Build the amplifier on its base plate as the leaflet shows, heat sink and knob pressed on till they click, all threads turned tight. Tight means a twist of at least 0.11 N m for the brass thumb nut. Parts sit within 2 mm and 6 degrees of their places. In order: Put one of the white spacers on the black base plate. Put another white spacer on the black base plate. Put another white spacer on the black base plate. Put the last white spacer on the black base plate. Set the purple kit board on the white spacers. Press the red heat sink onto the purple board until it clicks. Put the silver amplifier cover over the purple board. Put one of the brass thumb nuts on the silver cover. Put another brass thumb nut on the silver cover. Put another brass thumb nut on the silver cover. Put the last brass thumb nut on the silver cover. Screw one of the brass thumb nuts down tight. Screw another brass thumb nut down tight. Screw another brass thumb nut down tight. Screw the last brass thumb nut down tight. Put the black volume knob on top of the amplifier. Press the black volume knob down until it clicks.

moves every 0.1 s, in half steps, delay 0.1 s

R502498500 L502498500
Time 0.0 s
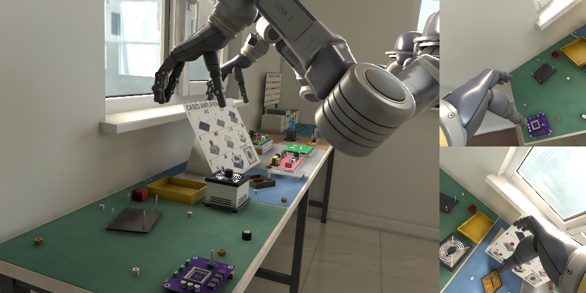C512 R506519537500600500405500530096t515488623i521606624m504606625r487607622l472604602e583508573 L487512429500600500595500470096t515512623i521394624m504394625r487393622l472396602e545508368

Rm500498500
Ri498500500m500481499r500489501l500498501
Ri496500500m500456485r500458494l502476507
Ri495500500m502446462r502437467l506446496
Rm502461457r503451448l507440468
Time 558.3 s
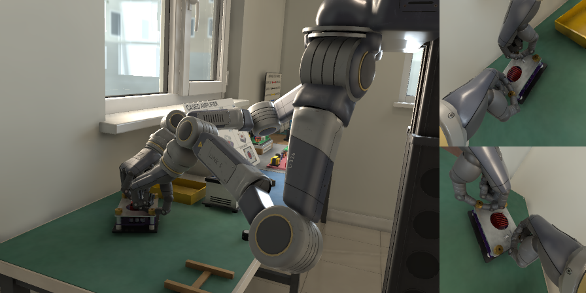C512 R448585480493599491431489429000t516542603i520551605m507545563r490543556l478542551e536535542 L464583454501600500594500465003t518466606i518441608m507455569r490458561l479460556e528561384

Lt499489495i503512494m500500501
Lt499488495
Lt499488495
Lt500487494i500511494
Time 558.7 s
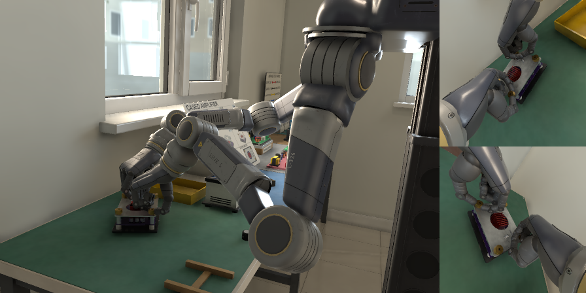C512 R448585480493599491431489429000t516542603i520551605m507545563r490543556l478542551e536535542 L464583455501600500594500465002t514465606i521442608m507455570r490458562l479460556e527561384

Lt501487495
Li499510495
Lt497500500i503499500
Lt495502500i504496501
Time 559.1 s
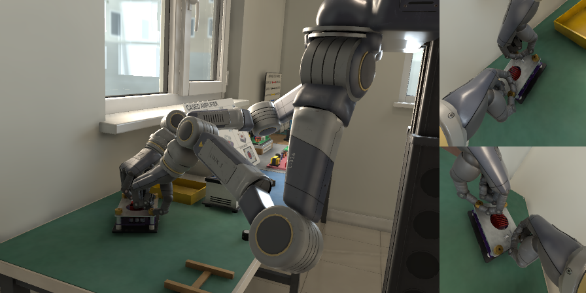C512 R448585480493599492431489429000t516542603i520551605m507545563r490543556l478542551e536535542 L464584455501600500594500465000t511463606i525445607m507455570r490458562l479460556e528561384

Lt496503500
Lt500502499i500496500
Lt506503500i495495500
Lt510503500i491496500
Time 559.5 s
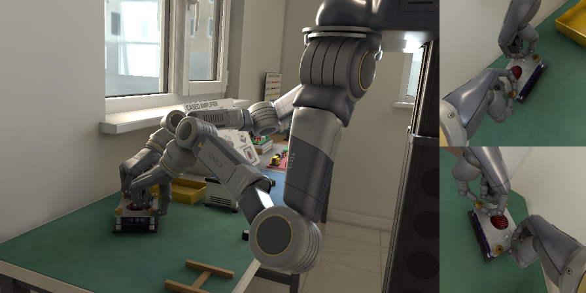C512 R448585480493599492431489429000t516542603i520551605m507545563r490543556l478542551e536535542 L464584454500600500594500465004t508466606i527440608m507455570r490458562l479460556e528561384

Lt510502500i491496500
Lt506499499i495501500
Lt503493498i500508498
Lt501489496i502513496
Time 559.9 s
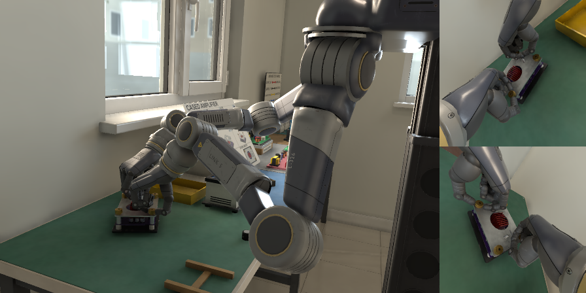C512 R448585480493599492431489429000t516542603i520551605m507545563r490543556l478542551e536535542 L464584454500600500594500465007t519468605i518438608m507455570r490458562l479460556e528561384

Lt498489496i502513495
hold
hold
Lt499489495i503511494
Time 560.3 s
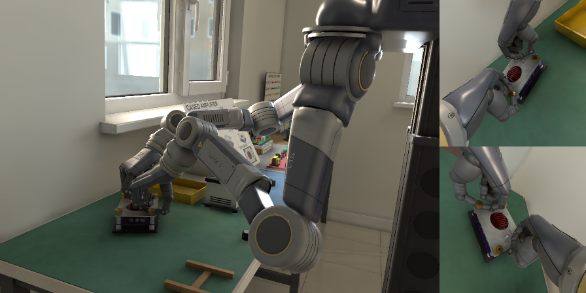C512 R448585480493599491431489429000t516542603i520551605m507545563r490543556l478542551e536535542 L464583455501600500594500465003t517466606i518441608m507455570r490458562l479460556e528561384

Lt499488495
L498502498i502512494
Lt500487494
Lt501487495
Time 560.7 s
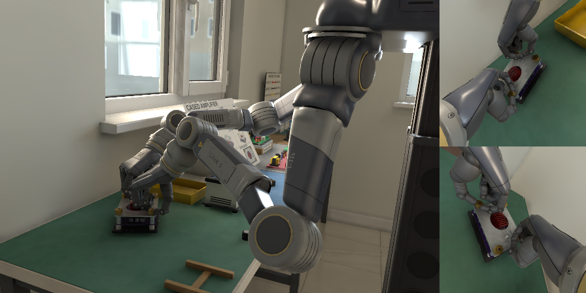C512 R448585480493599491431489429000t516542603i520551605m507545563r490543556l478542551e536535542 L464584455501600500594500465001t513465606i522443608m507455570r490458562l479460556e528561384

Lt501487495
Lt497499500i504501500
Lt496501500i506499500
Lt495502499i506497500
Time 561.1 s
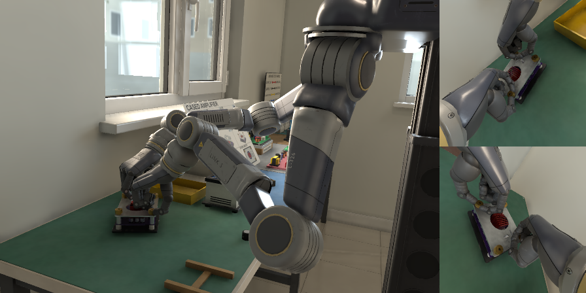C512 R448585480493599491431489429000t516542603i520551605m507545563r490543556l478542551e536535542 L464584455500600500594500465000t510464607i525443608m507455570r490458562l479460556e528561384

Lt498502499i502496500
Lt504503499i497495500
Lt509503500i492496500
Lt511502500i490497500
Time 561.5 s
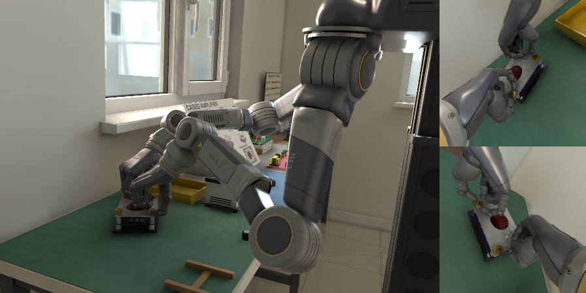C512 R448585480493599492431489429000t516542603i520551605m507545563r490543556l478542551e536535542 L464584454501600500594500465005t510467605i526439608m507455570r490458562l479460556e528561384

Li493499500
Lt504496499i498505499
Lt501490497i501511497
Lt500488496i502513496
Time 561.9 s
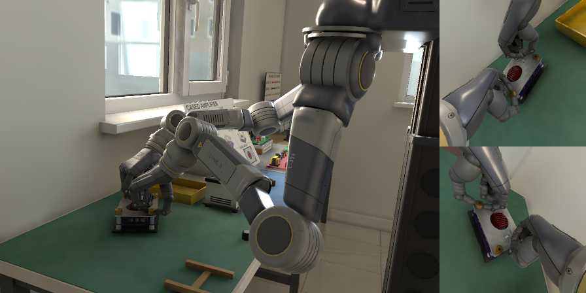C512 R448585480493599492431489429000t516542603i520551605m507545563r490543556l478542551e536535542 L464584454500600500594500465005t519467605i518439608m507455570r490458562l479460556e528561383

Lt498489496i502512495
hold
Lt498489495
Lt499489494
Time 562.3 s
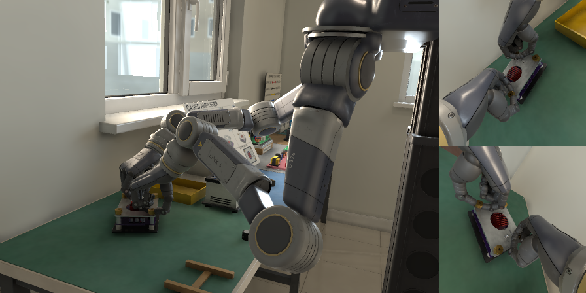C512 R448585480493599491431489429000t516542603i520551605m507545563r490543556l478542551e536535542 L464584455501600500594500465003t517465606i518441608m507455570r490458562l479460556e528561384

Lt498488494i503512494
hold
Lt499487495
hold
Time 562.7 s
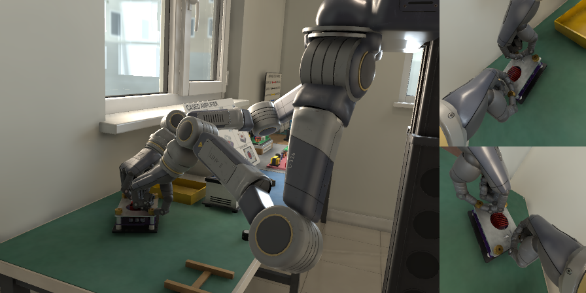C512 R448585480493599491431489429000t516542603i520551605m507545563r490543556l478542551e536535542 L464584455500600500594500465001t513464606i522443608m507455570r490458562l479460556e528561384

Lt502487495i499511495
Lt497500500i505500500
Lt495502499i505497500
Lt496503499i503495500
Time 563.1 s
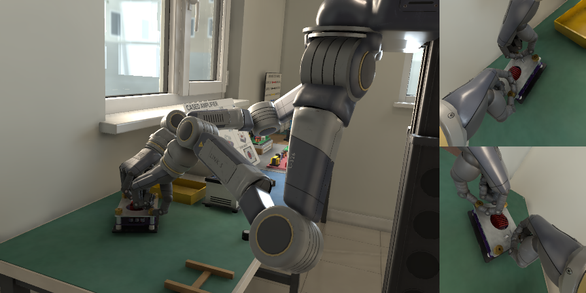C512 R448585480493599492431489429000t516542603i520551605m507545563r490543556l478542551e536535542 L464584454500600500594500465000t510463606i526445608m507455570r490458562l479460556e528561384

Lt501503499i499495500
Lt507503500i494495500
Lt511503500i490496500
Lt509501500i492497500
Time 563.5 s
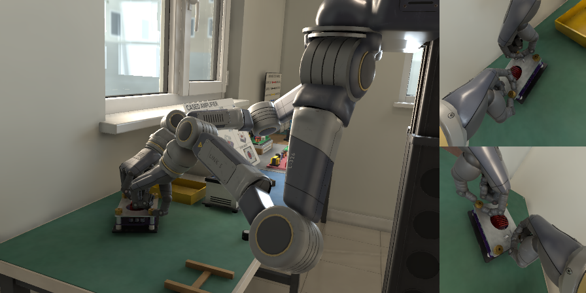C512 R448585480493599492431489429000t516542603i520551605m507545563r490543556l478542551e536535542 L464584454501600500594500465005t510467605i526440607m507455570r490458562l479460556e528561384

Lt505498499i496502499
Lt502492498i500509498
Lt501488496i502513496
Lt498489496i502513495
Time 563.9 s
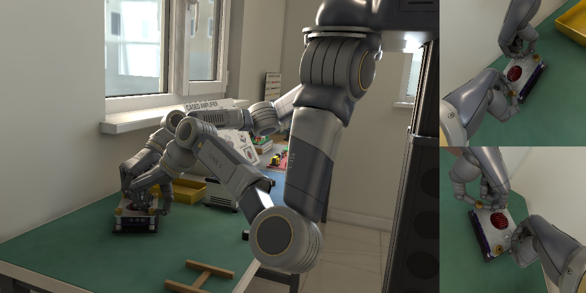C512 R448585480493599492431489429000t516542603i520551605m507545563r490543556l478542551e536535542 L464584454500600500594500465004t518466605i518440607m507455570r490458562l479460556e528561383

hold
hold
Lt499489495i503512494
Lt499488495
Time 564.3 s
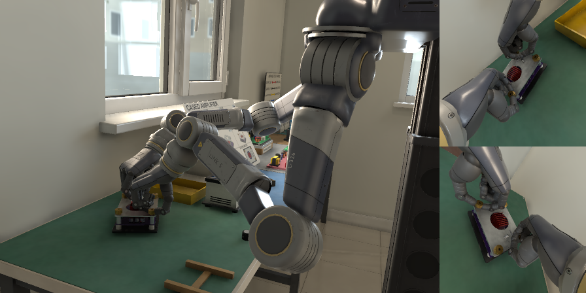C512 R448585480493599491431489429000t516542603i520551605m507545563r490543556l478542551e536535542 L464584454501600500594500465003t517466606i518441608m507455570r490458562l479460556e528561384

Lt498487494
Li500512494
Lt500487495
Lt501487495
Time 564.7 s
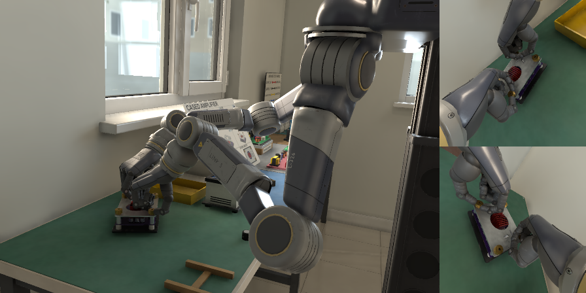C512 R448585480493599491431489429000t516542603i520551605m507545563r490543556l478542551e536535542 L464584455501600500594500465000t513465606i524444608m507455570r490458562l479460556e528561384

Lt502490496i498508496
Lt499495498i500503498
Lt495501499i503498500
Lt494502499i504496500
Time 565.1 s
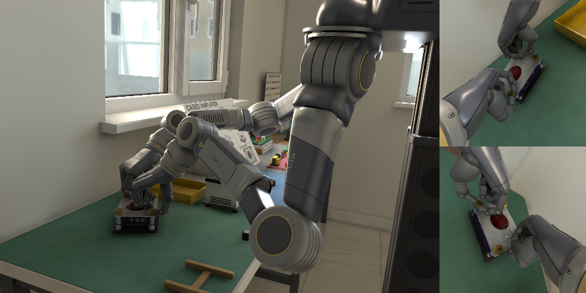C512 R448585480493599492431489429000t516542603i520551605m507545563r490543556l478542551e536535542 L464584454500600500594500465000t512464606i526445608m507455570r490458562l479460556e528561384

Lt498502499i501495500
Lt505503500i496495500
Lt509503500i492495500
Lt509502500i492496500
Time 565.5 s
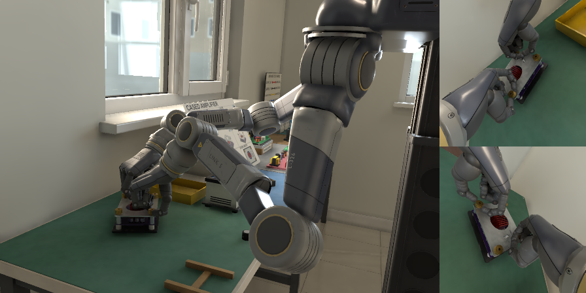C512 R448585480493599492431489429000t516542603i520551605m507545563r490543556l478542551e536535542 L464584454500600500594500465005t511467606i525440607m507455570r490458562l479460556e528561383

Lt499500500i501500500m500500501r500500501
Lt500502501i500500501m500501503r500500502l500500502
Lt502503501i497499500m499501504r499500502
Lt503498500i495502500r500502503l500501503
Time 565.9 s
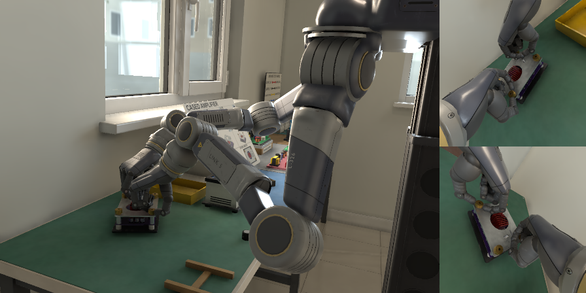C512 R448585480493599492431489429000t516542603i520551605m507545563r490543556l478542551e536535542 L464584454500600500594500465008t515469606i522437608m507456572r490458563l479460558e528561383

Lt502495500i498505500m500501502
Ll500501501
Lt500498500i500501500
Lt501495497i501506496m500500499r500500499l500500499
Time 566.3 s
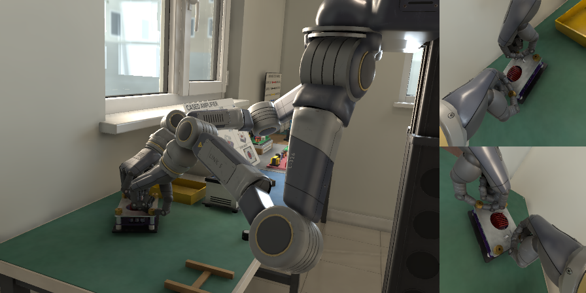C512 R448585480493599491431489429000t516542603i520551605m507545563r490543556l478542551e536535542 L464584454501600500594500465003t518466606i518440608m506457574r490460565l479461559e528561384

Lt501487493i502513492m500500497r500500497l501500497
Lt503482489i504519488
Li504518489m500500497r500500497l501500497
Lt503482489i504518489m500500497r500500497l501500497
Lm500500497
Lm500500497r500500497l500500498
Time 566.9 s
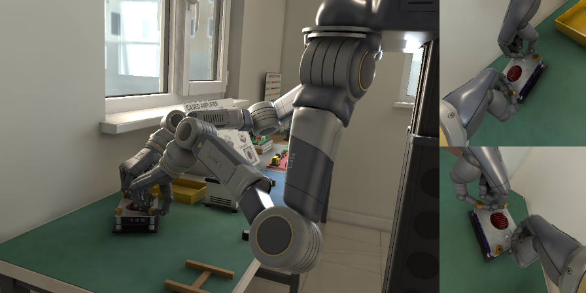C512 R448585480493599492431489429000t516542603i520551605m507545563r490543556l478542551e536535542 L464584454500600500594500465001t518465605i518441607m506457569r491460561l480461555e528561383

Lt502482489m500500497l500500498
Lm500500497r499499497l500500498
hold
L500500500500510500500m500500497l500499499
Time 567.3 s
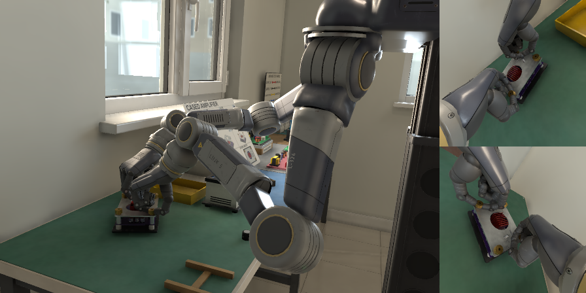C512 R448585480493599492431489429000t516542603i520551605m507545563r490543556l478542551e536535542 L464584454500600500594500465001t518464606i518441607m507457566r490460558l479461553e528561383

L500500500500524500500
L498500500500530500500m500499498r500499499l500499499
L498500500500528500500
L500500500500518500500
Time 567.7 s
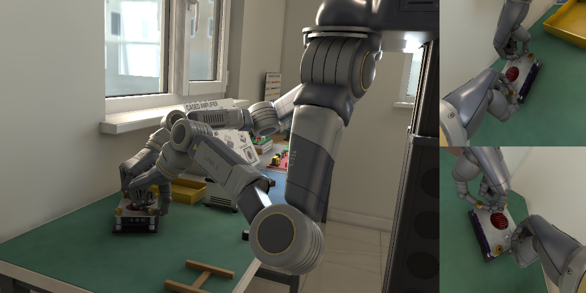C512 R448585480493599492431489429000t516542603i520551605m507545563r490543556l478542551e536535542 L463584454500600500585500447001t519464605i518441607m507456563r490459557l478460552e527558379

Lm500499500r500498499l500499499
hold
hold
L500500500500512500500
L498500500500526500500
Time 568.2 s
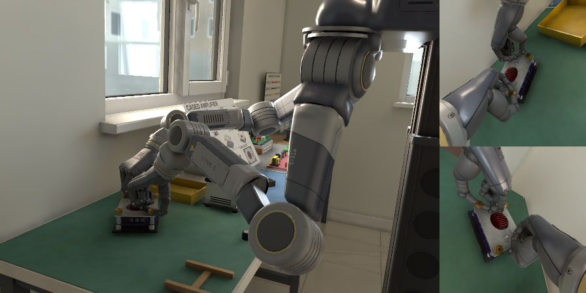C512 R448585480493599491431489429000t516542603i520551605m507545563r490543556l478542551e536535542 L463584454500600500583500444002t519464605i518441607m507455563r490457556l478459551e526557377

L498500500500530500500
L498498500500526500500
L498498500500516500500
hold
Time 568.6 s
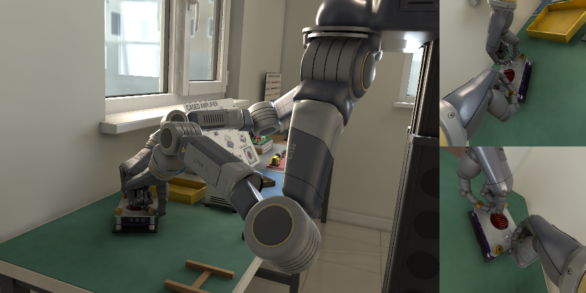C512 R448585480493599491431489429000t516542603i520551605m507545563r490543556l478542551e536535542 L463584454500600500570500428002t520464606i518441607m507455563r490457556l478459551e524554374

hold
L500500502500514500500
L500500502500526500500e479476481
L500500502500530498500
